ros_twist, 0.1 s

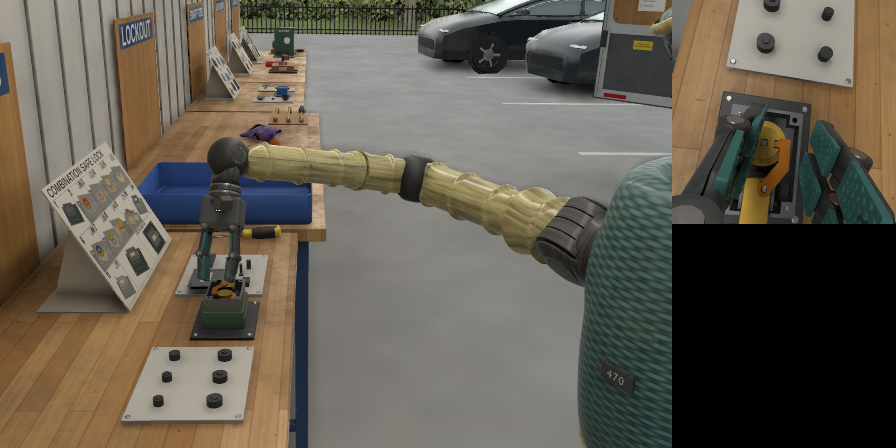R 620 -622 114, 27 42 -87, 85 -53 1, 39. Base. Camera 961 608 660, -41 -85 -33, -90 43 2

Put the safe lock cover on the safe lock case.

twist: {linear: {x: 0.001, y: -0.033, z: 0.106}, angular: {x: -0.26, y: 0.01, z: 0.00}}
gripper: {position: 0.043}
cmd_vel: {linear: {x: 0.000, y: 0.000}, angular: {z: 0.00}}
